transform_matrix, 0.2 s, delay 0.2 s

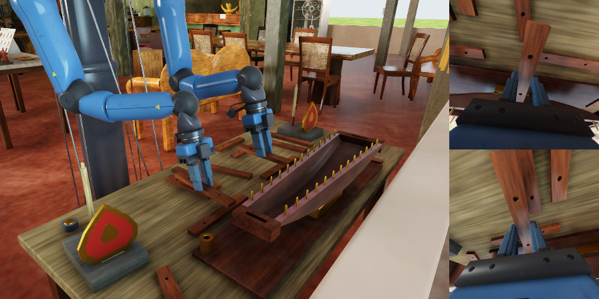R 490 26 60, 30 2 -95, -4 100 0, 27. L 521 244 105, 30 3 -95, -10 100 0, 27. Base. Camera 1105 -462 503, -67 62 -40, 68 74 1
right matrix: -0.954 -0.041 0.298 0.490 -0.038 0.999 0.016 0.026 -0.299 0.004 -0.954 0.060; gripper: 0.027
left matrix: -0.950 -0.096 0.297 0.521 -0.092 0.995 0.027 0.244 -0.298 -0.001 -0.954 0.105; gripper: 0.027
base: 0.000 0.000 0.000

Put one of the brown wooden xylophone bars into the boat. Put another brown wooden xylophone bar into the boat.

right matrix: -0.954 -0.041 0.299 0.490 -0.038 0.999 0.016 0.026 -0.299 0.004 -0.954 0.059; gripper: 0.001
left matrix: -0.947 -0.087 0.308 0.522 -0.082 0.996 0.029 0.241 -0.310 0.002 -0.951 0.113; gripper: 0.000
